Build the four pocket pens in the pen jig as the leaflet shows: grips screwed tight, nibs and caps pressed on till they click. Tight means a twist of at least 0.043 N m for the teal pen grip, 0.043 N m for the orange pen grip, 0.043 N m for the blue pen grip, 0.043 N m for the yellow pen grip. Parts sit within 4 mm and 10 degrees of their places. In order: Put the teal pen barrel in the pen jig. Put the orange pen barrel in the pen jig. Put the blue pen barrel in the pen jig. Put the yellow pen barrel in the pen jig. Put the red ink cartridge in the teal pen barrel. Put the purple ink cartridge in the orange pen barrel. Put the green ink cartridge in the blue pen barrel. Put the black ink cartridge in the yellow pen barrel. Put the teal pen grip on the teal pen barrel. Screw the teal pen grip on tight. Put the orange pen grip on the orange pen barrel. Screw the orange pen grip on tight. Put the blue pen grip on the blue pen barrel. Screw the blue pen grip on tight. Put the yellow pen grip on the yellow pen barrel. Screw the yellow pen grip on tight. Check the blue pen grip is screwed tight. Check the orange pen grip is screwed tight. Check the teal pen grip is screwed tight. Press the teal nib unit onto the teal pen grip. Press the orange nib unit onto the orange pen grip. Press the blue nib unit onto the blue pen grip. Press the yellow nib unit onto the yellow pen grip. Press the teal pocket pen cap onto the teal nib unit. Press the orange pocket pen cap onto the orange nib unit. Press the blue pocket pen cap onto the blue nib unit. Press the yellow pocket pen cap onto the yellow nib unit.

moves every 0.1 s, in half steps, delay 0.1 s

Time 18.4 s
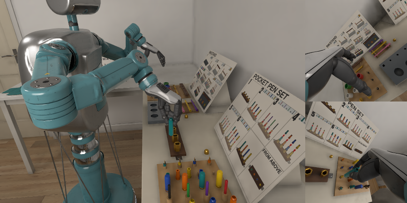C524 R508581394504600498588496453002t515535624i516560625m507545563e448538343 L494566532500600500400500497096t515512623i521394624m504394625e449562585

R508516611
R509518609e593518579
R509522609e588492583
R509524609e583478589
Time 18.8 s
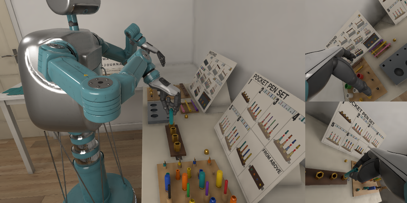C524 R510585418503600498588496453002t515535624i516560625m507545563e469542360 L494566532500600500400500497096t515512623i521394624m504394625e449562585

R508528606e573474593
R508532602e562470596
R508534586e546472584
R504534565e532478569
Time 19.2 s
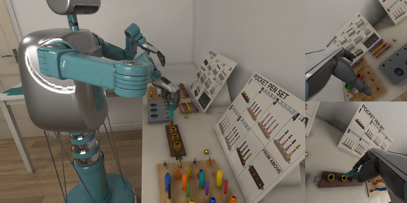C524 R513592440503600498588496453002t515535624i516560625m507545563e483536380 L494566532500600500400500497096t515512623i521394624m504394625e449562585

R502532536e517484542
R501528514e506496517
R501516503
hold
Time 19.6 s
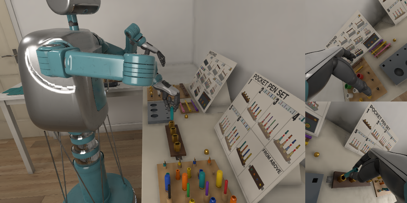C524 R513597445503600498588496453002t515535624i516560625m507545563e485535386 L494566532500600500400500497096t515512623i521394624m504394625e449562585

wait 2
R498504499
R497508501
R497510501
R498510499
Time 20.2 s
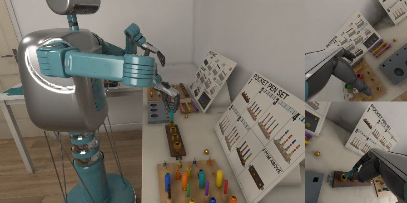C524 R513598445503600498588496453002t515535624i516560625m507545563e485536386 L494566532500600500400500497096t515512623i521394624m504394625e449562585

R498508499
R500506500
R502504501
R500504500
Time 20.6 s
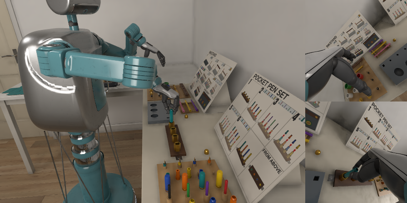C524 R512600445503600498588496453002t515535624i516560625m507545563e485537386 L494566532500600500400500497096t515512623i521394624m504394625e449562585

R500504500
R500506500
R500506500
R500508500
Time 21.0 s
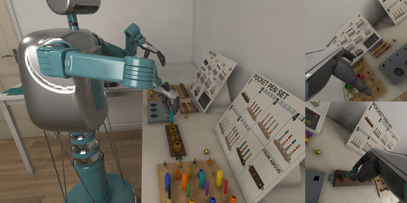C524 R512601445503600498588496453002t515535624i516560625m507545563e485537386 L494566532500600500400500497096t515512623i521394624m504394625e449562585

R499510502
R499510502
R500510500
R500510500
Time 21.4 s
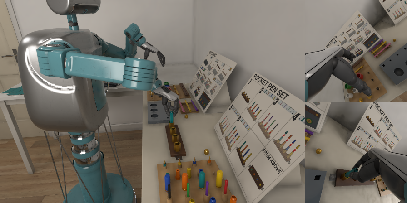C524 R512603445503600498588496453002t515535624i516560625m507545563e485538387 L494566532500600500400500497096t515512623i521394624m504394625e449562585

R498510499
R498510499
R500510500
R500510500
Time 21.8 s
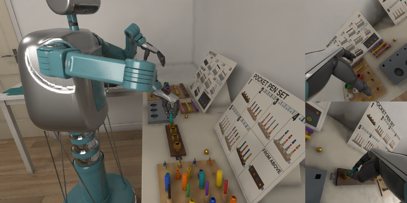C524 R512605445503600498588496453002t515535624i516560625m507545563e485540387 L494566532500600500400500497096t515512623i521394624m504394625e449562585

R500510500
R500510500
R500508500
hold
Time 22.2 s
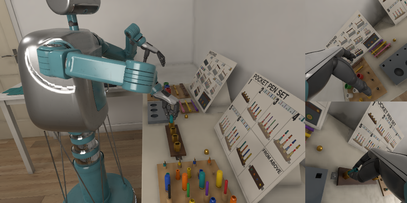C524 R512607445503600498588496453002t515535624i516560625m507545563e485541387 L494566532500600500400500497096t515512623i521394624m504394625e449562585

hold
Rt501505498i501494498
R500498500t500502500i500498500
Rt500499500i500501500
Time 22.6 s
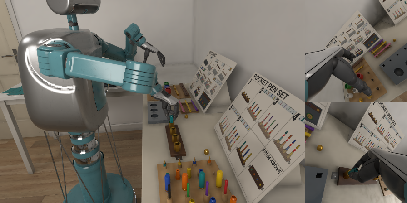C524 R512608445503600498588496453003t515534624i516560625m507545563e485541387 L494566532500600500400500497096t515512623i521394624m504394625e449562585

Rt500499500i500502500
Rt500498500i500502500
R500498500t500498500i500502500
R500484500t500495500i499505500m500500502
R500466500t500495500m500499505
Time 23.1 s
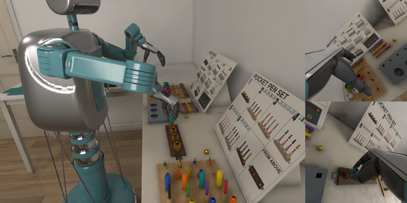C524 R512607445503600498588496453007t515532624i516563626m507545563e485540387 L494566532500600500400500497096t515512623i521394624m504394625e449562585

R499460497i500503500m500499504
R502462489m499499507
R509468468
R516472444m500500505
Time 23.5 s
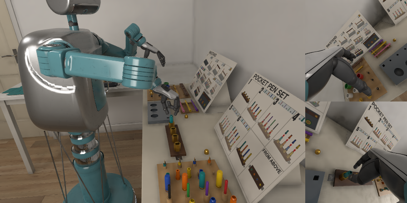C524 R512599443503600498588496453012t515528624i515567626m506543570e484535383 L494566532500600500400500497096t515512623i521394624m504394625e449562585

R522476422
R526480407
R527484400m500501501
R527486400
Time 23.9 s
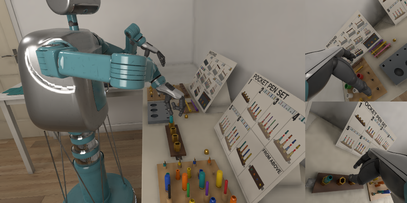C524 R517594425503600498588496453012t515528624i515567626m507543573e475530366 L494566532500600500400500497096t515512623i521394624m504394625e449562585

R526488399
R527490398
R528492399
R528494399
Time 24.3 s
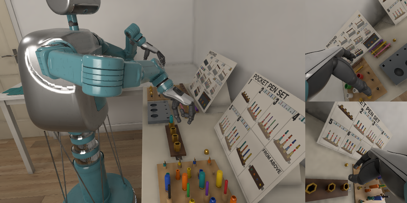C524 R523591403503600498588496453013t515528624i515567626m507544574e462529352 L494566532500600500400500497096t515512623i521394624m504394625e449562585

R528494399
R527496398
R527498398
R528498399
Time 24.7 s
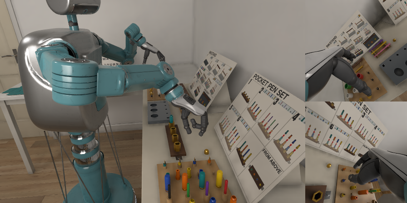C524 R529590381503600498588497453013t515528624i515567626m507544574e450528344 L494566532500600500400500497096t515512623i521394624m504394625e449562585

R527498400
R527500400
R528504399e482496492
R528506399e495496497
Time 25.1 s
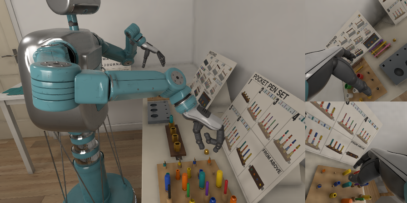C524 R535590359503600499588497453013t515528624i515567626m507544574e445528341 L494566532500600500400500497096t515512623i521394624m504394625e449562585

R526508402
R524514410
R520518426
R514522448
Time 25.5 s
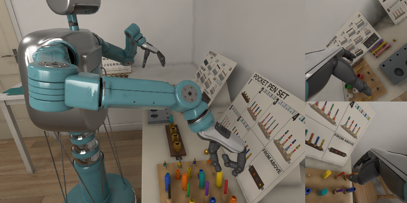C524 R540593338503600499588497453013t515528624i515567626m507544574e446529342 L494566532500600500400500497096t515512623i521394624m504394625e449562585

R508524474
R502526492
R500516500
hold
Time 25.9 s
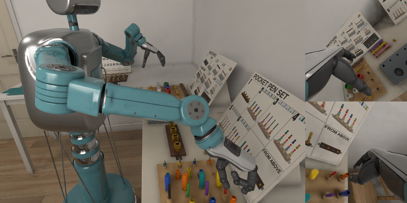C524 R541598333503600498588497453013t515528624i515567626m507544574e448531342 L494566532500600500400500497096t515512623i521394624m504394625e449562585

hold
R500500500
R500502500
R500514500
R502526501
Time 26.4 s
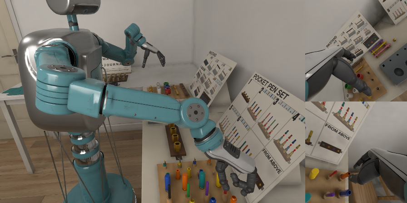C524 R541599333503600498588496453013t515528624i515567626m507544574e448531343 L494566532500600500400500497096t515512623i521394624m504394625e449562585

R503534499
R501536498t501503500i500497500
R500534500t500505500i500494500
R500528500t500505500
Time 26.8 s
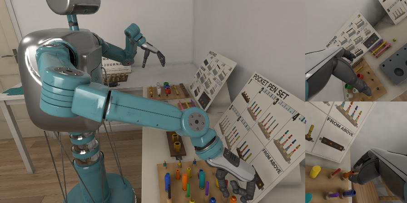C524 R541606333503600498588496453011t515529624i516565626m507544574e450534344 L494566532500600500400500497096t515512623i521394624m504394625e449562585

R497516501t500504500i500494500
Rt500504500i500494500
Rt500504500i501494500
Rt500502499i500496499
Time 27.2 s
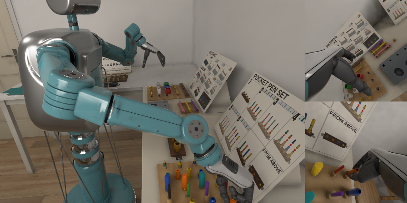C524 R541609333503600498588496453004t515533625i515559626m507544574e450535344 L494566532500600500400500497096t515512623i521394624m504394625e449562585

Rt500506498i501493497m500500498
R501498498t501508497i502492497m500500497
R501480498t501510497i501492497m500500497
R501458503m500500497
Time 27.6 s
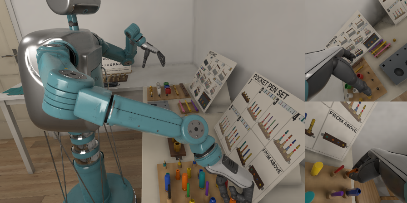C524 R541608333503600498588496453003t515533624i516558626m507544572e450534344 L494566532500600500400500497096t515512623i521394624m504394625e449562585

R497434510t501509498m500500497
R494418522m500500497
R487416543
R480424567m500500497e478472490
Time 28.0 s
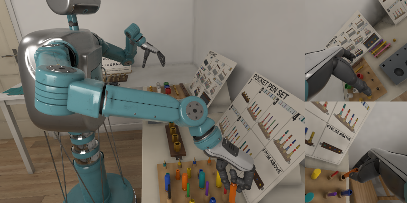C524 R540593337504600498588496453002t515534624i516558626m507544568e445529341 L494566532500600500400500497096t515512623i521394624m504394625e449562585

R475442587
R471460599
R469474602m500500497
R469484607
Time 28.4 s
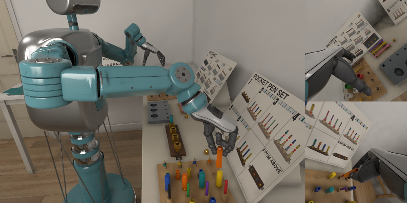C524 R535582356504600498588496453002t515534624i516558626m507544566e443526341 L494566532500600500400500497096t515512623i521394624m504394625e449562585

R469492609
R469500607
R469506607e543490525
R469510607
